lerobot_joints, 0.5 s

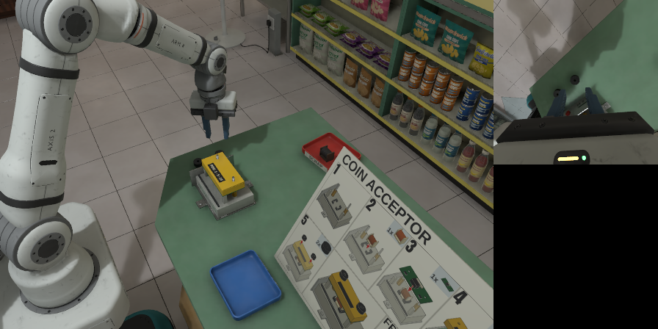R joints -20 23 107 -1 49 -32, 530 173 89, 1 -1 -100, 80 -60 1, 37. Torso joints 422. Base. Camera 195 -640 807, 33 64 -69, 87 -49 -4
{"j1.pos": -20.4, "j2.pos": 23.4, "j3.pos": 107.1, "j4.pos": -0.8, "j5.pos": 49.2, "j6.pos": -32.4, "grip.pos": 34, "t1.pos": 422.3, "forward.pos": 0.0, "left.pos": 0.0, "turn_left.pos": 0.0}

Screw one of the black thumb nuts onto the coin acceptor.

{"j1.pos": -20.4, "j2.pos": 28.2, "j3.pos": 109.0, "j4.pos": -0.2, "j5.pos": 42.7, "j6.pos": -28.7, "grip.pos": 34, "t1.pos": 422.3, "forward.pos": 0.1, "left.pos": 0.0, "turn_left.pos": 0.0}
